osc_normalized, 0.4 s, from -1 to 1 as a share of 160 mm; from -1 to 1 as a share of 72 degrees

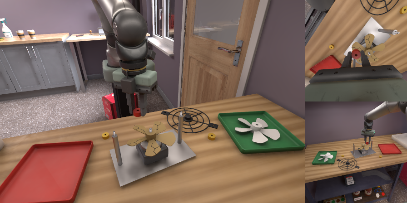R 676 -4 993, 1 0 -100, 63 77 0, 27. Base. Camera 1082 -63 1258, -84 22 -50, 27 96 -3

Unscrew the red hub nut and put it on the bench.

[-0.382, -0.196, -0.080, -0.003, 0.000, -0.608, 1.00, 0.000, 0.000, 0.000]
